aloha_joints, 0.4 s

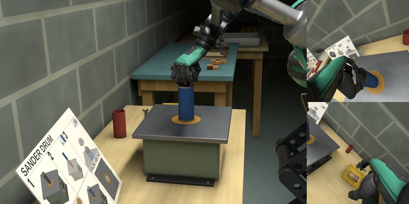R joints -24 77 48 131 79 -77 22, 407 -336 339, 0 -1 -100, 98 18 -1, 76, tips 15 1 125, 24 92 126, 6 92 125, -10 40 66, -22 39 59. L joints 128 13 -116 108 84 -85 125, 454 11 287, -1 1 -100, -82 -57 0, 1, tips 18 -34 106, 20 -56 108, 6 -43 65, -10 -41 58, -21 -41 53. Torso joints 266. Base. Camera 237 1272 633, 24 -92 -30, -97 -24 -4
[2.235, 0.222, -2.033, 1.891, 1.471, -1.484, 2.188, 0.01, 0.018, -0.034, 0.106, 0.020, -0.056, 0.108, 0.006, -0.043, 0.065, -0.010, -0.041, 0.058, -0.021, -0.041, 0.053, -0.419, 1.350, 0.841, 2.282, 1.378, -1.338, 0.385, 0.79, 0.015, 0.001, 0.125, 0.024, 0.092, 0.126, 0.006, 0.092, 0.125, -0.010, 0.040, 0.066, -0.022, 0.039, 0.059, 0.266, 0.000, 0.000, 0.000]

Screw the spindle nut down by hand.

[2.229, 0.560, -2.057, 2.104, 1.229, -0.984, 1.384, 0.00, 0.019, -0.042, 0.102, 0.021, -0.048, 0.103, 0.006, -0.044, 0.063, -0.010, -0.044, 0.055, -0.021, -0.042, 0.051, -0.417, 1.348, 0.845, 2.286, 1.378, -1.343, 0.386, 0.79, 0.015, 0.001, 0.125, 0.024, 0.092, 0.126, 0.006, 0.093, 0.125, -0.010, 0.041, 0.065, -0.021, 0.039, 0.058, 0.265, 0.000, 0.000, 0.000]
